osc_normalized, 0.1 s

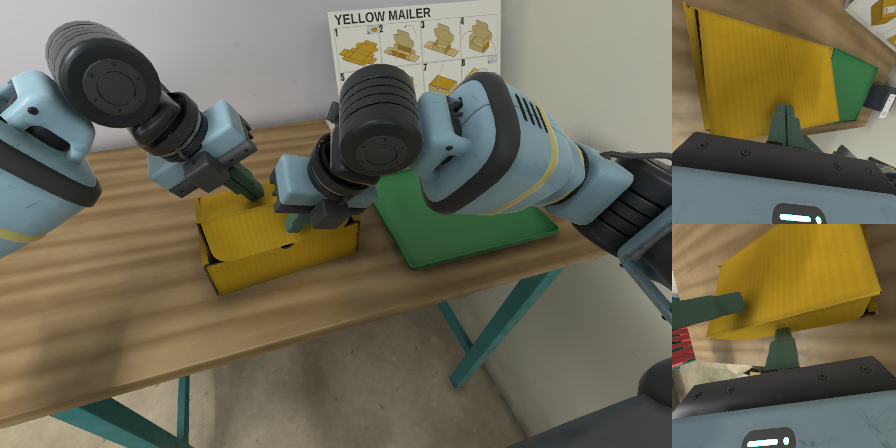R 521 -59 940, 37 36 -86, 7 -93 -36, 0. L 571 -13 970, 19 -46 -87, -4 -89 46, 0. Base. Head -17 46. Camera 209 -23 1258, 67 -20 -72, -29 -96 0

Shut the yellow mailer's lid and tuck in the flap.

[-0.014, -0.001, -0.030, 0.001, -0.009, 0.005, 1.00, -0.013, -0.002, -0.025, 0.000, 0.000, 0.000, 0.91, 0.000, 0.000, 0.000, 0.000, 0.000]
